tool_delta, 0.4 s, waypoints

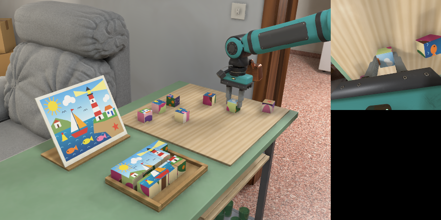R 273 534 1232, 0 100 0, -75 0 66, 39. Camera 577, 0 42 91, 100 -1 0

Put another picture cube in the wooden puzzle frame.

R529496437500500500494
